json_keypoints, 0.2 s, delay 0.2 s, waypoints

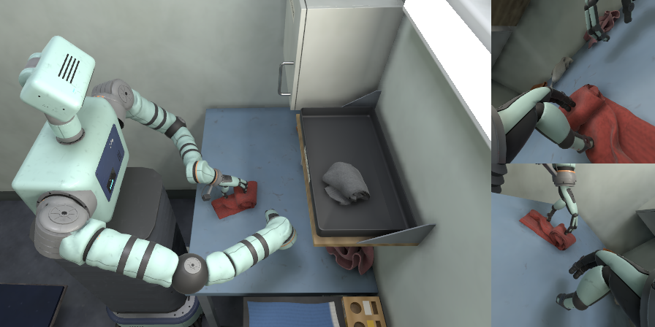R 547 -44 63, 0 8 -100, -7 99 8, 40, tips 12 13 104, 17 66 105, 4 66 105. L 423 114 35, 13 4 -99, -95 -27 -13, 60, tips 13 -3 104, 17 -76 106, 3 -76 105. Base. Camera 488 -590 1072, -2 63 -77, 100 0 -2
{"right": {"points": [547.1, -54.4, 182.3, 548.7, -74.0, 60.2, 544.5, -14.5, 65.2], "thumb": [12.4, 13.4, 104.1], "index": [17.4, 66.0, 104.8], "middle": [3.6, 65.7, 105.4]}, "left": {"points": [407.3, 109.7, 153.8, 384.5, 103.3, 29.6, 460.6, 124.8, 40.1], "thumb": [12.7, -3.4, 104.2], "index": [17.5, -75.8, 105.7], "middle": [3.3, -75.8, 104.9]}, "base": [0.0, 0.0, 0.000]}

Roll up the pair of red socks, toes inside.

{"right": {"points": [546.5, -55.0, 182.5, 547.8, -75.1, 60.4, 544.4, -15.2, 65.4], "thumb": [12.3, 13.5, 104.1], "middle": [4.1, 66.7, 105.2]}, "left": {"points": [428.6, 115.4, 171.5, 386.6, 104.0, 52.6, 463.9, 125.8, 50.4], "thumb": [12.8, -3.4, 104.2], "index": [17.4, -75.7, 105.7], "middle": [4.2, -75.9, 104.7]}}
